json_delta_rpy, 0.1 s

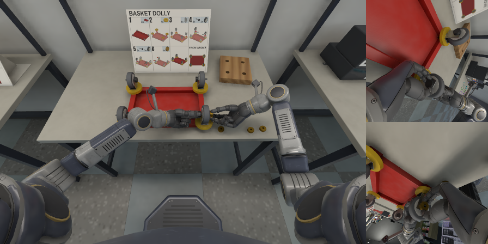R 471 -125 85, -2 100 1, -6 1 -100, 19, tips 14 28 125, 23 62 126, 6 61 126, -10 43 56, -22 42 51. L 470 -60 87, 3 -100 0, -55 -2 84, 18, tips 14 -30 124, 24 -63 126, 6 -63 125, -10 -43 56, -22 -42 50. Base. Head 0 57. Camera 103 0 598, 54 0 -84, 0 -100 0

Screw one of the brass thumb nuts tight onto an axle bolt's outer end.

{"right": {"position": {"x": -0.1, "y": -0.4, "z": 0.2}, "rotation": {"roll": 0.0, "pitch": 0.4, "yaw": 0.0}, "grip": 0.04}, "left": {"position": {"x": 0.4, "y": -0.5, "z": -0.2}, "rotation": {"roll": -0.2, "pitch": 5.2, "yaw": 0.0}, "grip": 0.04, "thumb": {"thumb_x": -0.5, "thumb_y": 7.0, "thumb_z": 2.0}, "index": {"index_x": 0.6, "index_y": -4.6, "index_z": 1.0}, "middle": {"middle_x": 0.0, "middle_y": -3.1, "middle_z": 1.0}}}
